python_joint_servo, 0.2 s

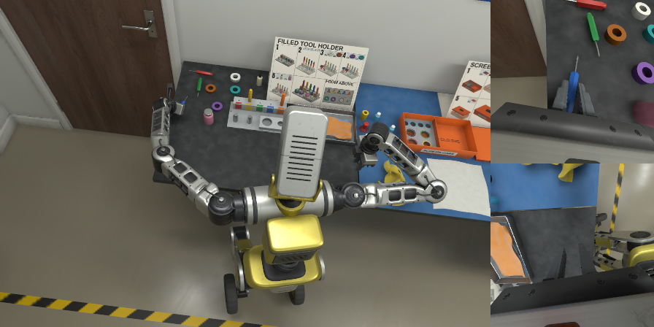R joints 115 95 -75 141 122 -115 -33, 208 -325 182, 0 0 -100, -100 7 0, 25. L joints 82 42 -93 44 -62 44 -40, 687 350 17, 59 -33 -74, -49 -87 0, 17. Torso joints 304. Base. Camera -418 274 1387, 48 -12 -87, -13 -99 6
right.servo_j([2.005, 1.661, -1.315, 2.468, 2.122, -2.010, -0.576])
right.gripper.move(0.025)
left.servo_j([1.426, 0.738, -1.623, 0.772, -1.080, 0.767, -0.705])
left.gripper.move(0.017)
torso.move(0.304)
base.move(0.000, 0.000, 0.000)

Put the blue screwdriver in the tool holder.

left.servo_j([1.426, 0.738, -1.623, 0.771, -1.080, 0.768, -0.706])
left.gripper.move(0.000)
